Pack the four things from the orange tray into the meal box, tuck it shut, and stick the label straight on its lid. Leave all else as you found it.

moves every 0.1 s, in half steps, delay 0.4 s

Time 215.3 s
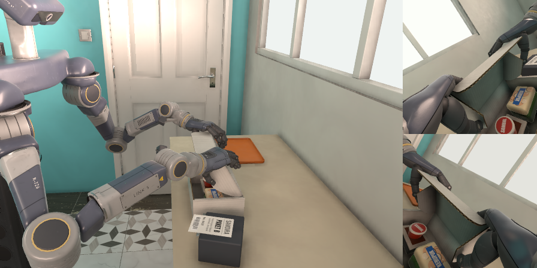C521 R518615456537582544562443554064t516508624i521587625m504587626r488588622l472589609e434602360 L513615500546582466427557539064t516492624i521413625m504413625r488413622l472410609e410629551

R494514499t500505500i500495501m500498500r500494500l500494500 L494514499499500492500t501500500
R498504500t500512499i500492500m500496499 Lt501500500i500502500
Rt501519498i500488499m500495499 Lt500499500
Lt500499500
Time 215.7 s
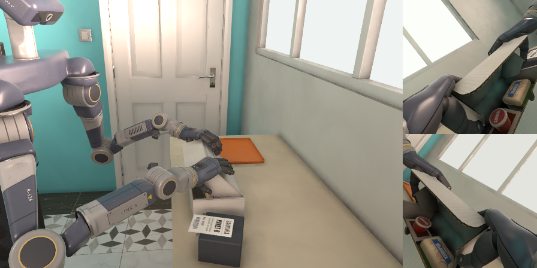C521 R515621456547576545554435553065t516507625i521587625m504587626r488588622l472589609e426611361 L510621499556576467435565540065t515493624i521412625m504413625r488413622l472410609e398636540

Rt502509499i500488499m500494500r500497500l500498500 Lt500499500
Rt501502500m500494500r500492500l500493500
Rt501499500i500491499m500496500
Rt501498500i499493500m500499500 Lt501500500i500500501m500498500r500499500l500499500
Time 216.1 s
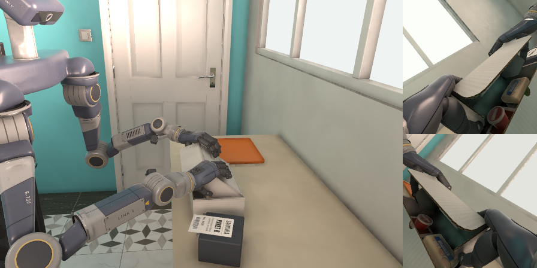C521 R515623456550574545552433553055t515515624i521585626m504583625r488582622l472583609e425612361 L509623499559574467438567540065t515494624i521413625m504413625r488413622l472410609e396637536

R503496484t501500500i500497500m500501500r500501500l500501500 L501494506509506506500t501500500i500498500r500498500
R508488463500502502500t500502500i500501500m500502500r500505500l500505500 L503486517520516515500t501500500
R496470461497510506500t500501500i500502500m500503500r500506500l500506500 L505482519525520520500
R476454472494522511500t500499500i500503500m500504500r500506500l500506500e461566538 L503484517527520523500
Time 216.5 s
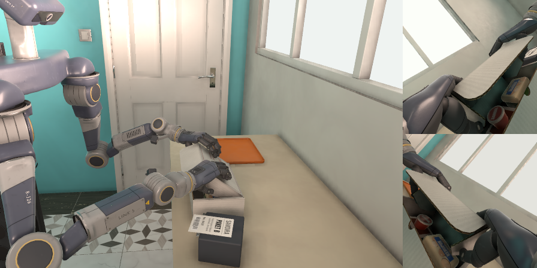C521 R515623456550574545552433553046t515519624i521583625m504577625r488575622l472577609e425612361 L509623499558574467437567540066t515494624i521414625m504413625r488413622l472410609e396637536

R461444479491534517500t500490500i500507500m500508500r500509500l500509500e472574560 L502484512529522523500
R454440482491542519500t500488500m500508500r500509500l500509499e503548557 L505484507531524523500
R440450492492542513500t500490500i500502500 L510486502530524525500i500503500
R425466502495540507500i500499500 L512486500532524528500
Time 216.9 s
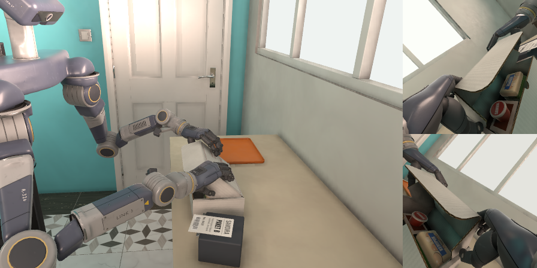C521 R515620450550575543555434552048t515518624i521584625m504579625r488579622l472581609e423610358 L510621502548583471436555554069t515495624i521410625m504412625r488411622l472409609e405630551

R411490511500536498500 L513486496534526526500t499500500i500504500
R403512520504528488500t500499500e420564568 L513488494532526526500i500504501
R415520534505518483500e400558564 L513490492530524525500
R437520552504512478500e417536549 L514492490529522523500i501503501
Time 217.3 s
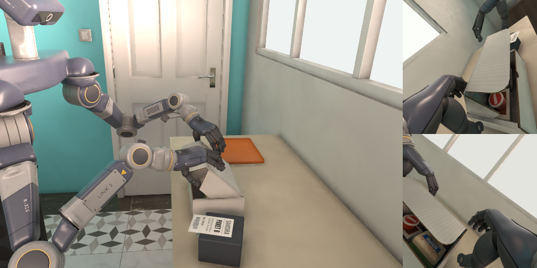C521 R505609446550583524575445537066t515508624i521590625m504587625r488589622l472589609e420623370 L511619505527595485440529574069t516495624i521410625m504412625r488411622l472409609e423612566

R461518564504506478500e450518534 L514496490525518520500
R483514566506500479500e475512530 L512500490522516516500
R493514566506498479500e483512532 L510504488516514513500i502499500
R495514566503498480500e479510539 L509504485512510510500
